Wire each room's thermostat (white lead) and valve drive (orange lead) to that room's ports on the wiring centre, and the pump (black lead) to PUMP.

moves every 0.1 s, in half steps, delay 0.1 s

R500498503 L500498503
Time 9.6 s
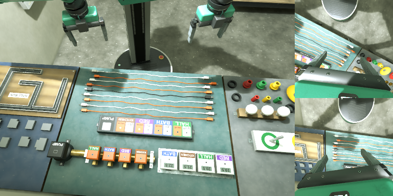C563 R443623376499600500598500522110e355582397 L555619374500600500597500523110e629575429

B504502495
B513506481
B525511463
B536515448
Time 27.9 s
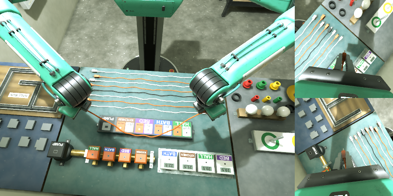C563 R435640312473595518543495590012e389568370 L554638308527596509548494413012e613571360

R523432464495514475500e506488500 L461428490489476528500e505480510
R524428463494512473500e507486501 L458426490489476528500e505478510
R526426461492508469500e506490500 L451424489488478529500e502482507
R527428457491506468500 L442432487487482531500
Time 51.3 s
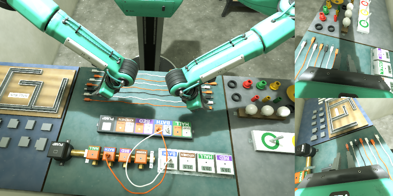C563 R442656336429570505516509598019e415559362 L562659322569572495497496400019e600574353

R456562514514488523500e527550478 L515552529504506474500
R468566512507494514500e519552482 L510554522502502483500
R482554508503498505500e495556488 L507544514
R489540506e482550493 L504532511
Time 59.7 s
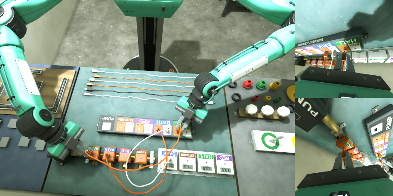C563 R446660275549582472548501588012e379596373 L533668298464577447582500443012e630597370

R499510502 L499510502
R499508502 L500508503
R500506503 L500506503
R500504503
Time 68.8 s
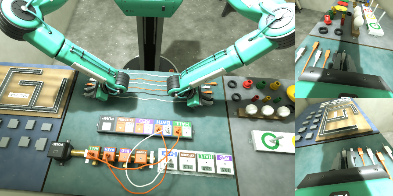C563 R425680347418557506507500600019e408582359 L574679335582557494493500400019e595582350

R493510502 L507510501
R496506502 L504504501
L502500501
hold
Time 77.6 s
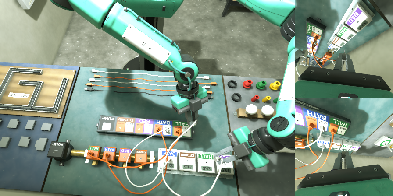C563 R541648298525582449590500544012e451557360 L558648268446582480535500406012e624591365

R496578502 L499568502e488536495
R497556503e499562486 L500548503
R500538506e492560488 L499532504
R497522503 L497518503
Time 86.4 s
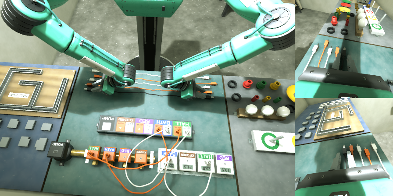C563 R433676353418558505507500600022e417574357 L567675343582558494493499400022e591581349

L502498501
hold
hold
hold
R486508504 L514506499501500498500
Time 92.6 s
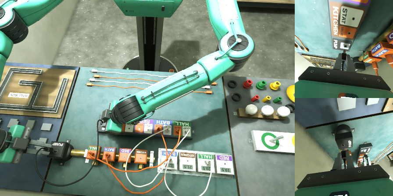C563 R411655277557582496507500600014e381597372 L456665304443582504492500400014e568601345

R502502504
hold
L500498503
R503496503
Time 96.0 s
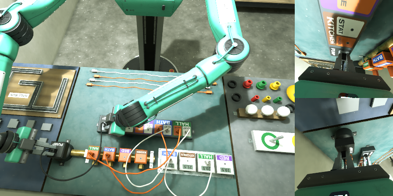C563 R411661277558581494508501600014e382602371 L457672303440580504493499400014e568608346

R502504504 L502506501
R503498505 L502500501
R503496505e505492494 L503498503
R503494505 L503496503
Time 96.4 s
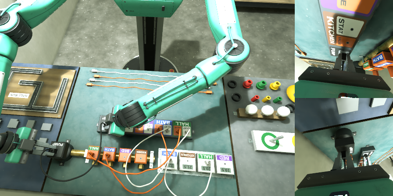C563 R411661277558582495508500600014e381601372 L457672303441581505492500400014e568607346

hold
R502492504
hold
L503494503
R503496505
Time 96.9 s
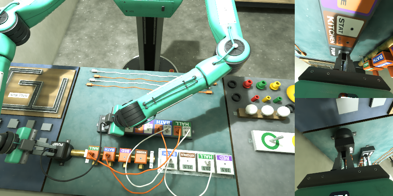C563 R411661277557582495508500600014e381600372 L456672303442581505492500400014e568606345

hold
hold
hold
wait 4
R503496505500500500510 L503494503500500500510
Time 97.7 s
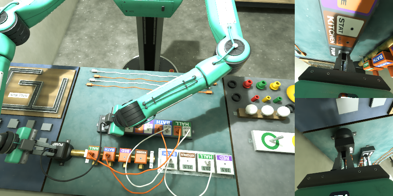C563 R411661277557582495508500600014e380600372 L456672303442581505492500400014e568606345

R503496505500500500508 L503496503500500500508
hold
hold
L502500501
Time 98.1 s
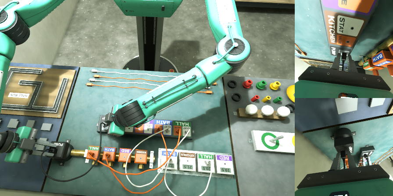C563 R411661277557582495508500600022e380600372 L457672303442581505492500400022e568606345

R497490503 L506490502
R489476504 L516478503
R479458506 L530458502
R472444510 L544440501
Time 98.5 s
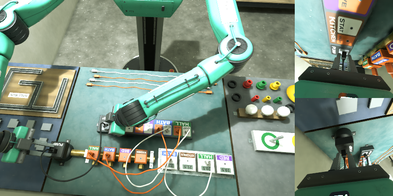C563 R409658277557582495508500600022e380599373 L458669303442581505492500400022e569605345

R476436522502500507500 L553424506500500494500e544448501
R486430538501500514500e468448525 L559416514499500486500e538428502
R502442555500500524500 L563414523498500477500e529416504
R516464570502500531497 L564424530498500469497
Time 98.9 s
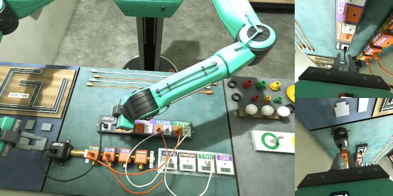C563 R405645282552586495509500600022e374591377 L469653305448585504493500400022e579594346

R527488576503498537500 L573444535497500463500
R525498575504498538500 L585470537497500460500
R526500573504500538500 L592488540497500460500e518442513
R526500573504500538500 L594498542497500460500e517446514
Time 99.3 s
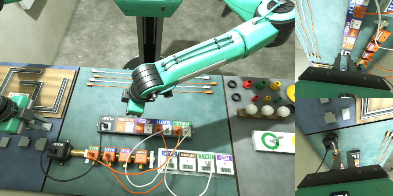C563 R410643298527596498508500600019e365581386 L485643312471596502493500400019e585577348

R526498573503500537500 L595500543497500460500e517454514
R525498575504500538500 L597500544499500459500e514458515
R525498575503500540500 L595500543499500459500e514462515
R526498573503498540500 L595500543497500460500e511464515
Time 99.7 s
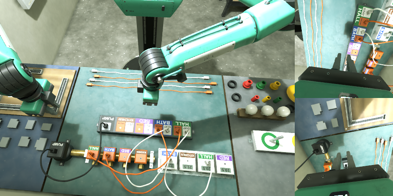C563 R415643313500600500508500600019e364572390 L504643320499600500493500400019e590566352

R526496573504498538500 L595500543497500460500e511466515
R526496573503500537500 L595498543499500462500e507470514
R526500573503500537500 L595498543500500460500e505472512
R528506572504500538500 L594498545499500459500e504474511
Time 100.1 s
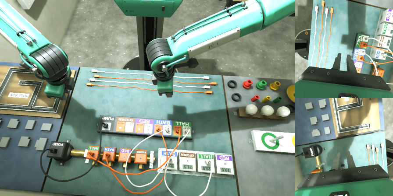C563 R421643330469595501507501600019e370564387 L526643330529596498493500400019e594556356

R525516569504500538500 L594502545497500460500e502478510
R523528565504500538500 L592510540497500460500e498486506
R521536561504500538500 L588524539497500460500e489498498
R520542557504500538500 L579536537497500460500e478508489
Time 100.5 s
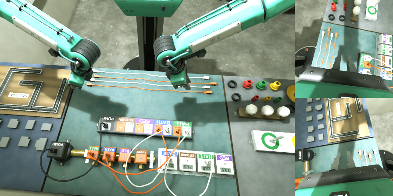C563 R425648342447585503507501600019e378561381 L543644338552585496493499400019e594553358

R518544555503500537500 L575546536499500462500
R521546555503500537500 L573550535499500462500
R519554554502500534500e587540443 L570558535497500463500
R520564550503500530500 L566568534498500469500
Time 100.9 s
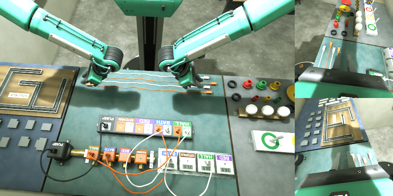C563 R429658354426567505507500600019e394565368 L559655345574567495493500400019e590556355

R514566539501500520500 L551572526499500480500
R510562528502500510500 L534570519499500492500
R505546515500500503500 L516554512500500497500
R504532511 L509538508
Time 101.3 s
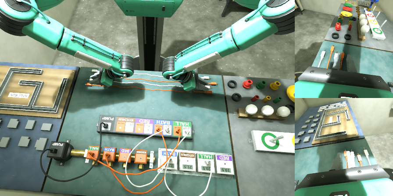C563 R432671361418557505506500600019e407576360 L569670349582558494493500400019e586567350

R502518507 L503522505e510532495
R500510503 L500510503e520530499
Le516520500
hold
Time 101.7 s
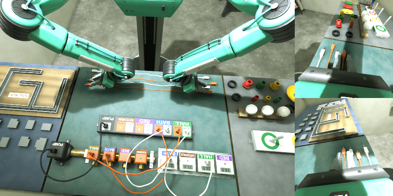C563 R432675361418557505506500600019e409581358 L570674350582557494493500400019e588574349

R500498503
hold
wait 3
R497500500 L499500502
hold
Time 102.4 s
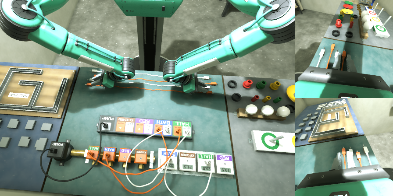C563 R432675361418557505506500600019e409581358 L570674350582557494493500400019e589575349

L499500502
hold
hold
R493502502 L507502501
R483508501500502500500 L515508498
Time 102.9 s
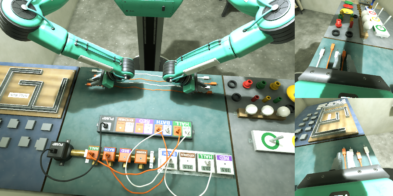C563 R432675361418557505506500600019e409581359 L570674350582557494493500400019e589575349

R475518502 L524518497
R472524502500502500500 L527524497
R476522503 L523524498
R485518502 L513518501e517528502
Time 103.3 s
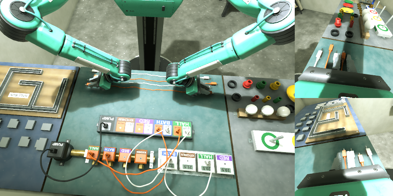C563 R427679361418557506508500600019e406583359 L574678349582557494493500400019e591577350

R490512502 L506510502e521528503
L506506502e519522503
Le511512502
hold
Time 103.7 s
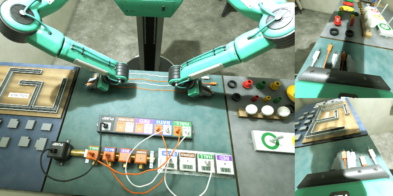C563 R425682361418557506508500600019e404584360 L576681349582557494493500400019e595582350

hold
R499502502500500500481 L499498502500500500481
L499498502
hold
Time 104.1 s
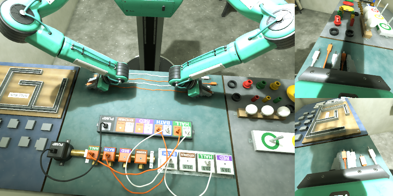C563 R425682361418557507508500600018e405585360 L576681349582557494493500400016e596582350

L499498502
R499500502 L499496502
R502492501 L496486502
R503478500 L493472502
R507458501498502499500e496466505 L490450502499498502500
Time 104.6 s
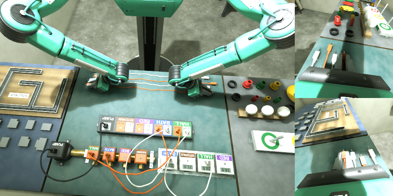C563 R425681361418557507508500600012e405584360 L576680349582557494493500400012e596582350

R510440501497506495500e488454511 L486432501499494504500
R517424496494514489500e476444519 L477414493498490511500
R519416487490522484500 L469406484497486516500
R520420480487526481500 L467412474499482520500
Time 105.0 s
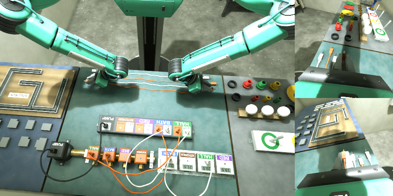C563 R428670360421561509513502599012e401575362 L573667348579561497497499400008e599572353

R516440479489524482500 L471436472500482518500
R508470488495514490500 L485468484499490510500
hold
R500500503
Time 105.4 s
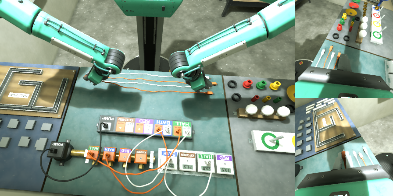C563 R431657357431570516528506596012e394567367 L567653343571570504508498400000e604565357

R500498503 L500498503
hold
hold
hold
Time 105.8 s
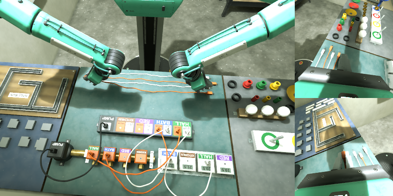C563 R431657357430570516528506596012e394567367 L567653343571570504508498400000e604565357

L503494508500502497519
L507494517500506494500
L510514522502514489500
L510542522502518483500
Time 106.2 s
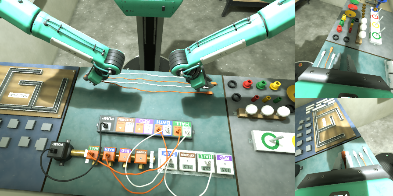C563 R431657357430570516528506596012e394567367 L568653345573568502504498400019e604564358

L510562519502518483500
L507568514502516486500
L505564510501510490500
L503554508500506494500e470536482
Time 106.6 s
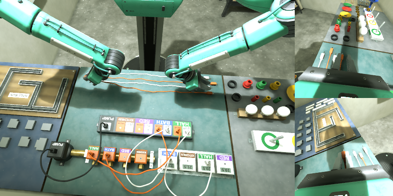C563 R431658356430570516528506596012e394567367 L570666348581559493492500400019e597572352

L503538505e482524490
L499522504
L500510503
L500504503
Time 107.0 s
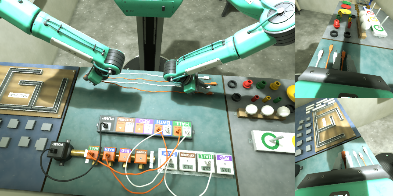C563 R431657357430570516528506596012e394567367 L570674349581557492490500400019e593578350

hold
hold
L500498500
hold
L502500501
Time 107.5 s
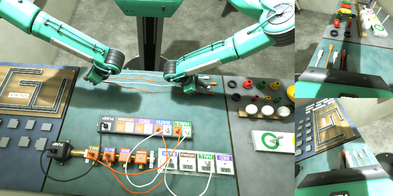C563 R431657357430570516528506596012e394567367 L570674349581558492490500400019e593579350

L513508501
L525518498
L530526497
L525528498
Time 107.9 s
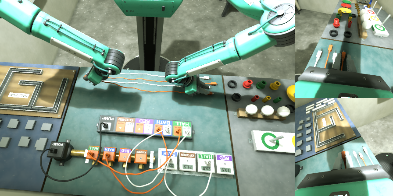C563 R431657357430570516528506596012e394567367 L574677348581557492490500400019e596580350

L516520500
L506510502
L502504501
hold
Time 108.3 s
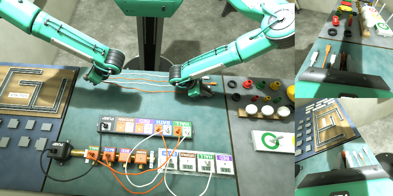C563 R431657356430570516528506596012e394567367 L577681348581558492490500400019e597582351

hold
L500498503500500500481
hold
hold
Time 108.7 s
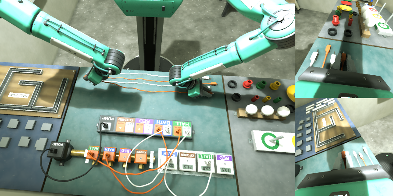C563 R431657357430570516528506596012e394567367 L577681348581558492490500400018e597583351

hold
L499496502
R502490501 L497486503
R504480501 L495474503
R508466499498502499500 L490454502499498502500
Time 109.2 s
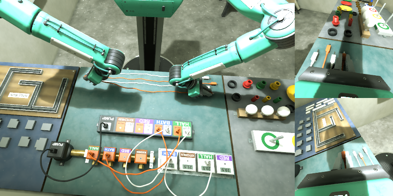C563 R431656356430570516528506596012e394566368 L576679348581558492490500400012e597581351

R511452496497506495500 L486434498499494504500
R515438489495512490500 L480416493499490510500e518440519
R519434482493518486500 L472408486497486516500
R518436473490524484500 L466412475497480521500
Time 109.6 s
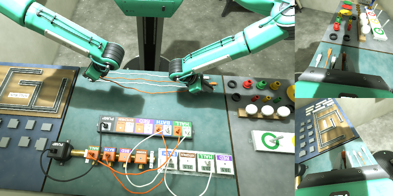C563 R433648355434573518533507594012e393562370 L574667347579561495494499400012e600573353

R519442469490528481500 L464422466499478523500
R520446465490530478500e483480520 L462428459499478523500
R522448463490528478500 L460430457499480523500
R522446463488528477500 L459428456500480524500
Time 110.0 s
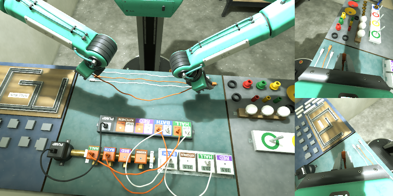C563 R437635348449582524551507586012e388557375 L566650340568573505509498400012e606563359

R522446463490528475500 L457428455500480524500e496476507
R523444459490526475500 L455424451500480524500e490476505
R525446456490524475500 L454422449500482524500e487480502
R531452453487524475500 L453422451500486524500e484484500
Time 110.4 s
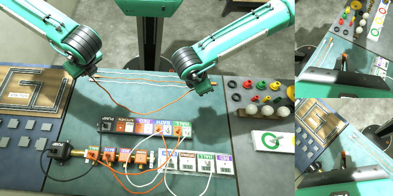C563 R443622338472592526570501572012e385554379 L556633328551585516526502403012e606557361

R535460451487522475500 L450424448499488526500e478488494
R540472445484518476500 L442432442498490527500e469490489
R543482442483516477500 L435446435496492529500
R547490440483514477500 L424466432495494530500
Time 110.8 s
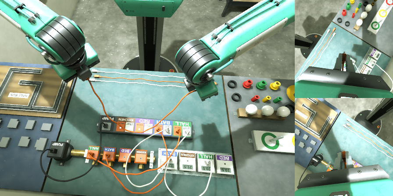C563 R449615328490597520579495561012e385554378 L546619318535592519533507406012e602554361

R549494437478514476500 L418482426492496533500
R548498439475512481500e515508486 L420492428488496535500
R546498444473508482500e513508488 L423494433485498535500
R546500450472508484500e512508489 L429496438483498535500
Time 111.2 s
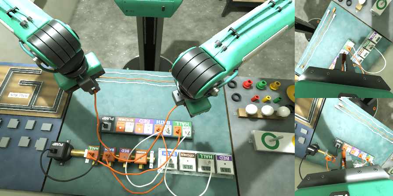C563 R460614313509600504584491554012e388556375 L527614300508599514534511407012e592559355

R541508456472508486500 L434498442483498535500
R532524464471506488500 L437496445481498534500e482524487
R524540473469506489500 L440498447481498534500e486524488
R513550488471508491500 L441498452481498534500e491526489
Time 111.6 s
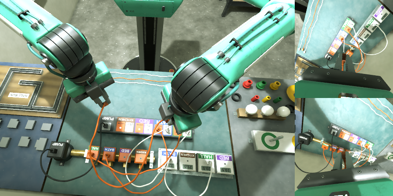C563 R468617304517597485586493551012e389558374 L515614289487599504533508406012e589562353

R504552498471508491500 L446498453481498534500
R502556504471508491500 L446502453481498534500
R499558507471508491500 L446510453481496534500
R499566507474506490500 L450538459481496531500
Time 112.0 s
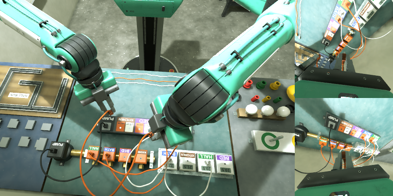C563 R469630302522590462588498547012e382563377 L501614277461591490533503406012e587570350

R498574506478506492500e486536498 L461568466483496525500
R499576504485504495500e499538489 L477590480490496518500
R502576504491502498500e502542486 L492604493494498510500
R502576501e507546482 L502606501
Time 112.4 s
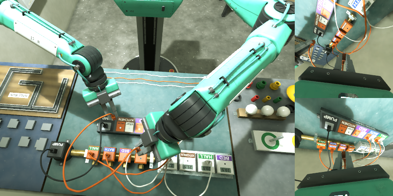C563 R469643303525583450590500544012e379569376 L494626271448583481535500406012e588580348

R500576503 L502606504e494554495
R500566503 L499592504
R500556503 L499578504
R500540503 L500556503
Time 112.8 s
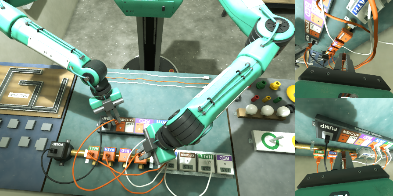C563 R469659303525582448590500544012e380578374 L494648270446582479535500406012e589591348

R500528503 L503540503
R500516503 L502522504
R502508501 L500510503
L500502503
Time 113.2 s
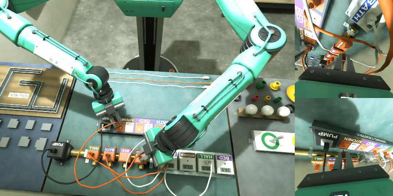C563 R469667303525582448590500544012e381583372 L494658271446582479535500406012e588597348

hold
R500498503
L502498501
hold
hold
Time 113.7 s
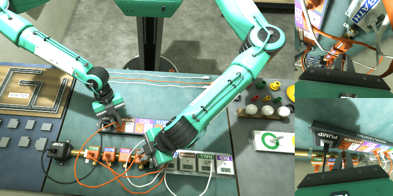C563 R469667303525582448590500544012e381583372 L494658270446582479535500406012e588597348

hold
hold
L502496504
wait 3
R503502503 L503502503500500503500
R506506505502500501500 L503506503
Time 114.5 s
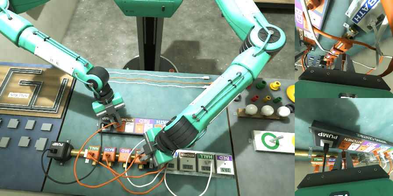C563 R469667303525582448590500544012e381583372 L494658271446582479535500406012e589597348

R506506505 L503508503
R503506503 L502508501499500502500
R500510503 L500512503
R500514503 L500514503e491506498
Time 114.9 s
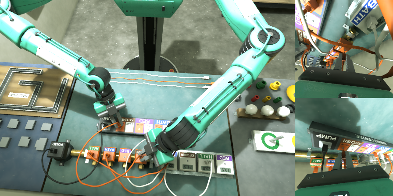C563 R470669304525582449590500544012e382584372 L495660270445581479535500406012e589599348

R500514503e508508494 L500514503
R500516503e508504494 L500516503
R500518503 L500518503
R500524503 L500524503
